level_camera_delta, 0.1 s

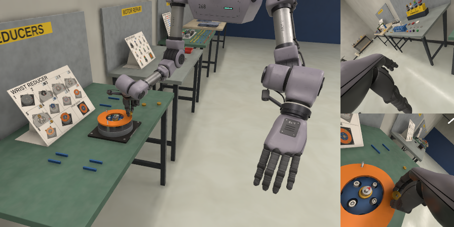R -200 595 1152, 0 100 0, 6 0 100, 22, tips 15 28 125, 22 64 126, 5 65 126, -12 43 56, -28 40 51. L 251 392 474, 0 100 0, 57 0 82, 96, tips 15 12 123, 26 -105 124, 5 -106 125, -16 -106 122, -40 -102 103. Base. Camera 692, 1 46 89, 100 -3 0

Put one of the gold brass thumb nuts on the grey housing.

R501501499500481500501t500500500i500501500m500501500r500499501l500499500 L500500500 B500500500
